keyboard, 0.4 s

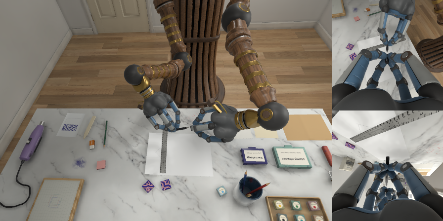R -11 737 463, 53 73 -44, 84 -37 39, 4, tips 0 -12 176, 12 1 177, 0 12 177, -13 -3 176. L 84 659 415, -67 66 32, -17 -57 80, 5, tips 0 13 178, 17 0 176, 1 -12 178, -10 0 178. Camera 852, -5 80 60, 100 6 0

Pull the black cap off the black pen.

R> d5 f7 s6 i4 e2 j3 x4 L> d11 f11 w6 k2 l3 x5 ring -1 1 1
